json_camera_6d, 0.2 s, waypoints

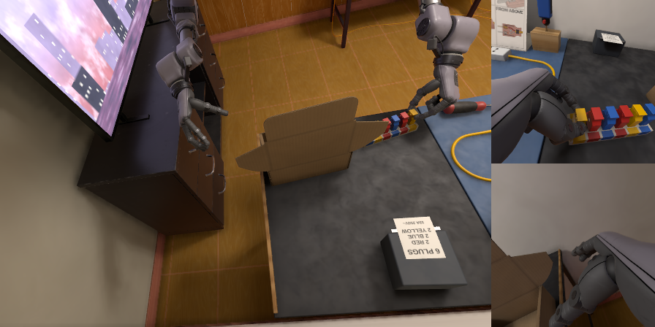R -86 -99 702, 86 50 11, -41 80 -43, 96, tips 15 -12 123, 26 105 124, 5 106 125, -16 106 122, -40 102 103. L 501 -147 740, -46 61 65, -39 -79 47, 8, tips 16 -28 124, 21 -58 124, 5 -45 63, -12 -43 56, -28 -40 51. Base. Camera 700, -20 -51 -83
{"right": {"position": [-0.086, -0.099, 0.702], "rotation": [0.306, -0.321, -0.896, -0.412, 0.804, -0.429], "gripper": 0.096, "thumb": [0.015, -0.012, 0.123], "index": [0.026, 0.105, 0.124], "middle": [0.005, 0.106, 0.125], "ring": [-0.016, 0.106, 0.122], "little": [-0.040, 0.102, 0.103]}, "left": {"position": [0.501, -0.147, 0.740], "rotation": [-0.800, 0.039, -0.598, -0.390, -0.792, 0.470], "gripper": 0.008, "thumb": [0.016, -0.028, 0.124], "index": [0.021, -0.058, 0.124], "middle": [0.005, -0.045, 0.063], "ring": [-0.012, -0.043, 0.056], "little": [-0.028, -0.040, 0.051]}, "base": [0.000, 0.000, 0.000]}

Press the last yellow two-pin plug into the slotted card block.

{"right": {"position": [-0.087, -0.100, 0.703], "rotation": [0.307, -0.321, -0.896, -0.412, 0.804, -0.429], "gripper": 0.096, "thumb": [0.015, -0.012, 0.123], "index": [0.026, 0.105, 0.124], "middle": [0.005, 0.106, 0.125], "ring": [-0.016, 0.106, 0.122], "little": [-0.040, 0.102, 0.103]}, "left": {"position": [0.500, -0.146, 0.747], "rotation": [-0.795, 0.063, -0.603, -0.403, -0.798, 0.448], "gripper": 0.008, "thumb": [0.016, -0.028, 0.124], "index": [0.021, -0.060, 0.124], "middle": [0.005, -0.045, 0.063], "ring": [-0.012, -0.043, 0.056], "little": [-0.027, -0.040, 0.051]}, "base": [0.000, 0.000, 0.000]}
